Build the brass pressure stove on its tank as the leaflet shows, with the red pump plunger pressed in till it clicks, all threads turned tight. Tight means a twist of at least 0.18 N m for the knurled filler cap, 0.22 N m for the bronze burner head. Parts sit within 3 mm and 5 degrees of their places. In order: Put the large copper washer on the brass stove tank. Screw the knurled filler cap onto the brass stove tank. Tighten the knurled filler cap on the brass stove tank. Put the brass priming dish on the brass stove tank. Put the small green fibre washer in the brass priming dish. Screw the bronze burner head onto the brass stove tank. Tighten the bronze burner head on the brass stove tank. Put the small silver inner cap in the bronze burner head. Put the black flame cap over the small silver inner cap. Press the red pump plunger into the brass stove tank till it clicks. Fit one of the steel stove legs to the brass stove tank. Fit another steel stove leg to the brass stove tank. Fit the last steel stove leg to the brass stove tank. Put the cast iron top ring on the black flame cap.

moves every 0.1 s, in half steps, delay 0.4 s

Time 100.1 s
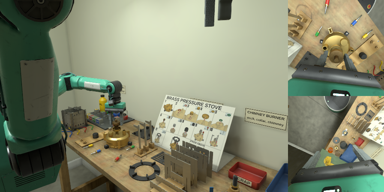C514 R537491358500600501510499600110e461479325 L458609525499600501401499516054e376550569

L498498500500386500500
L498500500500388500500
L498498500500422500500e502492498
L498498500500468500482
hold
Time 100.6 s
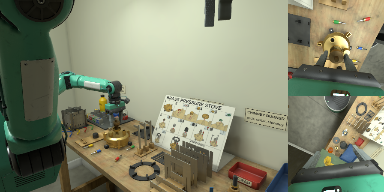C514 R537491358500600501510499600110e461479325 L458609525500600501437500423054e376548569

hold
hold
hold
L498500500502534500500
L498500500500574500500
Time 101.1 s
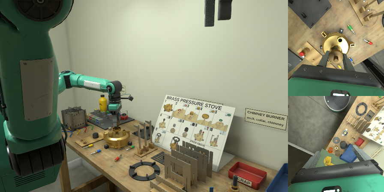C514 R537491358500600501510499600110e461479325 L458609525500600500487500401045e376547569

L498500500500598498500
L498500500500604498500e498504502
L498500502500606498500
L498500502500606498500
L498500502500604498500
L498500502500602498500e504504499
